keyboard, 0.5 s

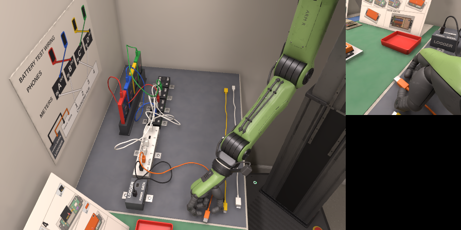R 101 820 365, 10 84 -53, -98 1 -18, 15, tips 17 26 107, 17 68 108, 7 44 74, -10 40 66. Base. Camera 824, 0 73 69, 100 0 0

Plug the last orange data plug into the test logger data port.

> f10
